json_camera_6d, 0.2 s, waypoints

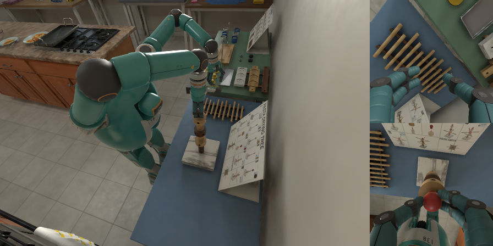R 62 -51 734, 10 63 77, -14 78 -61, 22, tips 0 -20 145, 12 18 146, -12 20 146. L 205 -264 1116, 26 66 71, 87 -47 12, 38, tips 0 28 146, 12 -27 147, -12 -27 147. Base. Camera 902, -10 -63 -77
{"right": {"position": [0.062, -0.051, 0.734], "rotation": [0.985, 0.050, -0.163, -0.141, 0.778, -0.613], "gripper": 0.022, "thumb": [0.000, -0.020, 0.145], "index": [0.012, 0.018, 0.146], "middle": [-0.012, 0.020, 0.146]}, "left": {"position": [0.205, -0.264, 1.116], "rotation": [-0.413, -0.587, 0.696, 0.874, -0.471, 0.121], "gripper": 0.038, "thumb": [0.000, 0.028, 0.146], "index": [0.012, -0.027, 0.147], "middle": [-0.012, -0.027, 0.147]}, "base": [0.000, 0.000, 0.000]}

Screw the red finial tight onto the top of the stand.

{"right": {"position": [0.063, -0.052, 0.735], "rotation": [0.942, 0.190, -0.275, -0.319, 0.756, -0.572], "gripper": 0.007, "thumb": [0.000, 0.003, 0.134], "index": [0.012, 0.002, 0.140], "middle": [-0.012, 0.001, 0.139]}, "left": {"position": [0.205, -0.264, 1.117], "rotation": [-0.413, -0.587, 0.696, 0.874, -0.470, 0.122], "gripper": 0.038, "thumb": [0.000, 0.028, 0.145], "index": [0.012, -0.027, 0.147], "middle": [-0.012, -0.027, 0.146]}, "base": [0.000, 0.000, 0.000]}
